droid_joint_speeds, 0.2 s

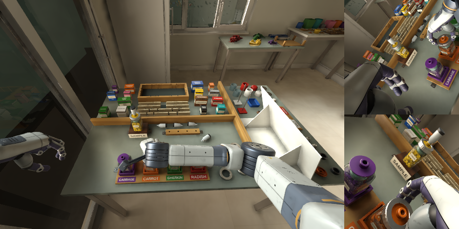R joints 50 13 -83 111 18 -86 68, 425 90 123, 0 2 -100, 93 38 0, 51, tips 15 13 124, 24 79 125, 6 79 125, -10 43 56, -22 42 51. L joints 69 115 -72 141 97 -46 -4, 330 349 303, 0 0 -100, -87 50 0, 26, tips 15 -26 124, 23 -67 125, 6 -67 125, -10 -40 66, -21 -39 60. Torso joints 866. Base. Camera 130 -3 699, 70 -3 -72, -4 -100 0

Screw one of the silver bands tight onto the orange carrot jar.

[-0.21, -0.40, 0.09, -0.21, -0.43, -0.91, 0.93, 0.62, -0.007, -0.047, 0.015, 0.004, 0.026, 0.005, 0.000, 0.025, 0.010, 0.000, 0.000, 0.000, 0.000, 0.000, 0.000, 0.00, 0.00, 0.00, 0.01, -0.02, 0.01, 0.02, 0.73, 0.000, 0.000, 0.000, 0.000, 0.000, 0.000, 0.000, 0.000, 0.000, 0.000, 0.000, 0.000, 0.000, 0.000, 0.000, 0.003, 0.000, 0.000, 0.00]
